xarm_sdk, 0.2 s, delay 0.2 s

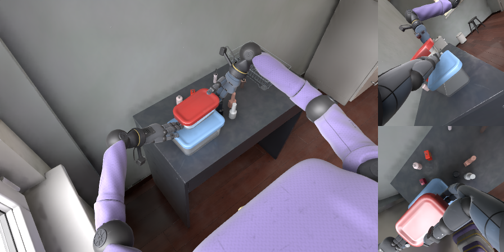R 635 -230 204, 1 92 -39, 15 -38 -91, 83, tips 17 -11 104, 26 90 107, 7 90 107. L 634 -7 113, 3 -31 -95, -4 95 -31, 19, tips 52 -88 63, 26 -123 92, 7 -123 92. Camera 174 207 906, 47 -34 -81, -60 -80 -2
right.set_servo_cartesian([635.4, -230.4, 203.8, -113.1, -8.3, 3.1])
right.set_gripper_position(850)
right.move_thumb(16.9, -11.1, 104.1)
right.move_index(26.3, 90.2, 107.1)
right.move_middle(7.2, 90.2, 107.1)
left.set_servo_cartesian([633.7, -7.1, 113.4, -162.1, 0.7, -177.1])
left.set_gripper_position(199)
left.move_thumb(51.6, -88.0, 63.3)
left.move_index(26.3, -123.0, 92.3)
left.move_middle(7.2, -123.0, 92.3)

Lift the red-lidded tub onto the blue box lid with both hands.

right.set_servo_cartesian([634.4, -217.7, 205.3, -110.9, -8.3, 3.8])
right.set_gripper_position(772)
right.move_thumb(16.8, -11.0, 104.3)
right.move_index(26.3, 82.4, 108.4)
right.move_middle(7.2, 83.4, 108.4)
left.set_servo_cartesian([631.5, -15.9, 117.4, -162.3, 0.7, -177.5])
left.set_gripper_position(329)
left.move_thumb(51.8, -87.7, 63.5)
left.move_index(26.3, -136.3, 75.9)
left.move_middle(7.2, -136.3, 75.9)
